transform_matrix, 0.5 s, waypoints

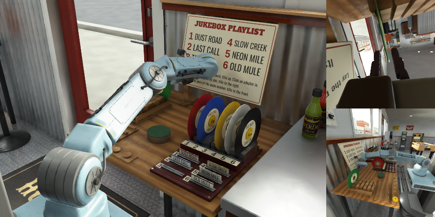R 765 288 143, 0 89 -46, -100 0 1, 22. Base. Camera -250 -560 647, 67 60 -44, 65 -76 -3
matrix: -0.005 -1.000 -0.002 0.765 -0.464 0.001 0.886 0.288 -0.886 0.005 -0.464 0.143; gripper: 0.022
base: 0.000 0.000 0.000

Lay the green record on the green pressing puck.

matrix: -0.004 -1.000 0.002 0.760 -0.463 0.003 0.886 0.299 -0.886 0.003 -0.463 0.138
